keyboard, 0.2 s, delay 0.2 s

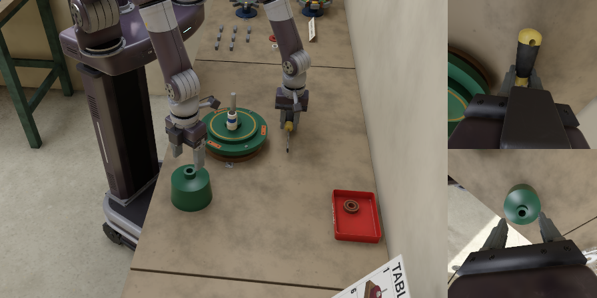R -96 798 847, 0 100 1, 78 1 -63, 64. L 197 905 1111, 0 100 1, 99 0 -16, 29. Base. Camera 944, -1 67 74, 100 1 0

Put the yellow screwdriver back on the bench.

L> f4 w1 x29
